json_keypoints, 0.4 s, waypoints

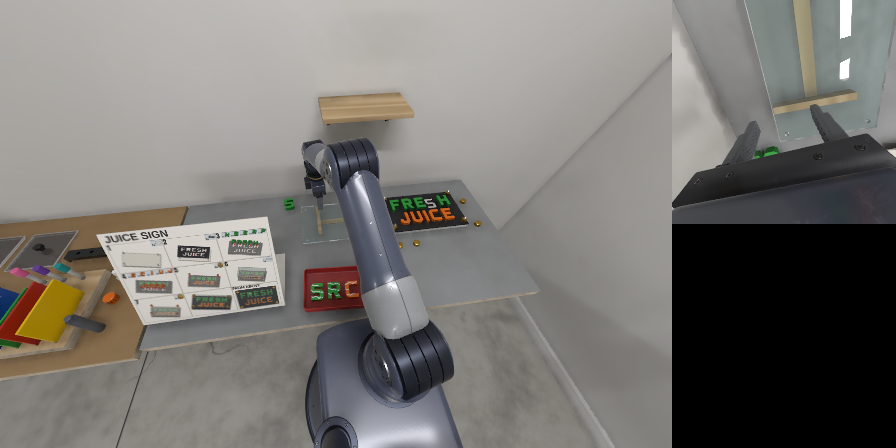R 661 126 87, -1 0 -100, -100 -10 1, 74. Base. Head -8 52. Camera 16 144 749, 61 -9 -79, -14 -99 0
{"arm": {"points": [661.3, 126.0, 207.2, 707.6, 130.3, 87.0, 613.6, 121.1, 87.5]}, "base": [0.0, 0.0, 0.000], "head": [-0.139, 0.909]}

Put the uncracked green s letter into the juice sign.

{"arm": {"points": [695.7, 122.8, 195.1, 742.8, 127.9, 75.2, 649.1, 116.2, 75.1]}, "head": [-0.138, 0.909]}
